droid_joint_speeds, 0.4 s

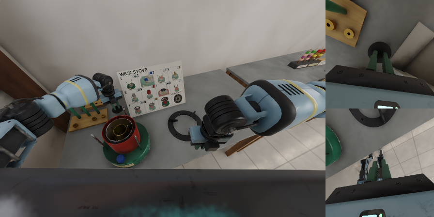R joints 108 41 -99 139 -96 83 -86, 295 -142 202, 2 1 -100, 6 -100 -1, 12. L joints 86 33 -81 59 -103 79 61, 597 307 76, 1 0 -100, 58 -82 0, 15. Torso joints 481. Base. Camera 137 1 618, 64 0 -77, 1 -100 0

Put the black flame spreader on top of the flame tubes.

[0.00, 0.00, 0.00, 0.00, 0.00, 0.00, 0.00, 0.89, 0.19, 0.41, 0.09, 0.80, 0.09, 0.35, 0.36, 0.93, 0.000, 0.000, 0.000, 0.000]
